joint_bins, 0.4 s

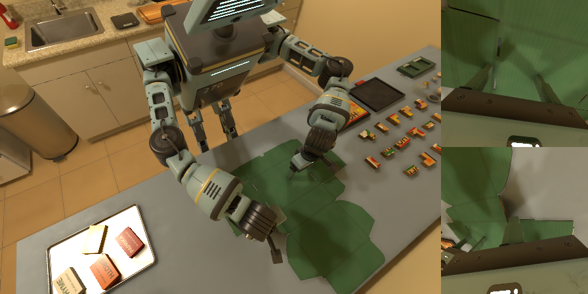R joints 114 20 -86 45 106 -80 23, 680 -163 915, 1 38 -93, -2 -93 -38, 0. L joints 115 17 -95 76 89 -84 59, 573 75 875, 0 0 -100, -1 -100 0, 89. Torso joints 399. Base. Camera 747 -372 1584, -50 27 -82, 50 87 -2

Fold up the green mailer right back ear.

133 98 117 113 128 133 143 0 128 128 128 128 128 128 128 208 128 128 128 128
